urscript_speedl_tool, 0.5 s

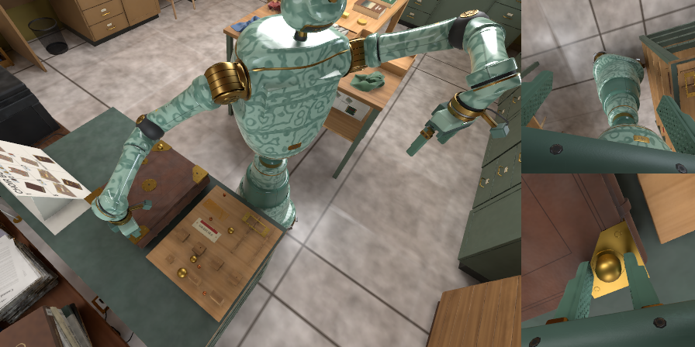R -379 912 325, 0 100 0, 66 1 -75, 33. L 502 500 443, 0 100 -1, -91 0 -42, 110. Base. Camera 1008, 7 84 54, 100 -8 0

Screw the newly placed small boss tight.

speedl(in_tool([-0.001, 0.001, -0.002, 0.00, 0.00, -1.59]), a=5) # right
rq_move(254) # right
speedl(in_tool([0.000, 0.000, 0.000, 0.00, 0.00, 0.00]), a=5) # left
rq_move(0) # left
set_base([0.000, 0.000, 0.000])
